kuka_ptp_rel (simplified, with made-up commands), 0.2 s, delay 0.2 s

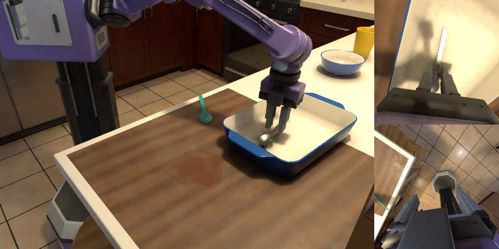R joints 139 0 72 76 106 109 -148, 416 81 1190, 0 0 -100, 0 -100 0, 94. L joints 129 44 -41 52 34 -78 -69, 396 737 955, 1 0 -100, 50 87 0, 24. Torso joints 750. Camera 1085 581 1398, -83 -9 -55, -10 99 -1

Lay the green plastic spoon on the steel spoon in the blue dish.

L: PTP_REL {A1 7.50, A2 -7.17, A3 -5.57, A4 12.33, A5 0.14, A6 3.58, A7 2.71}
L: GRIP(43.8)
